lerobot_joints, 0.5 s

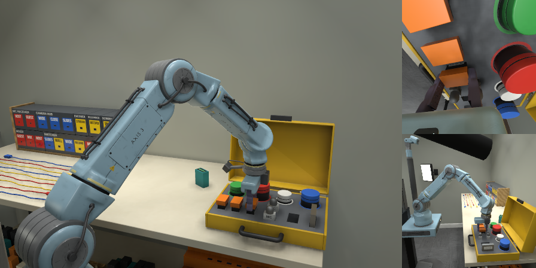R joints 21 43 -11 90 -5 57 39, 563 -264 76, 0 0 -100, 100 1 0, 44. Torso joints 490. Base. Camera -336 -465 544, 89 37 -27, 38 -93 -2
{"j1.pos": 21.0, "j2.pos": 42.7, "j3.pos": -10.7, "j4.pos": 89.6, "j5.pos": -5.1, "j6.pos": 56.8, "j7.pos": 38.7, "grip.pos": 61, "t1.pos": 490.2, "forward.pos": 0.0, "left.pos": 0.0, "turn_left.pos": 0.0}

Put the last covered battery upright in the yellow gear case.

{"j1.pos": 21.0, "j2.pos": 43.1, "j3.pos": -10.6, "j4.pos": 89.7, "j5.pos": -4.8, "j6.pos": 56.1, "j7.pos": 38.8, "grip.pos": 48, "t1.pos": 490.3, "forward.pos": 0.0, "left.pos": 0.0, "turn_left.pos": 0.0}
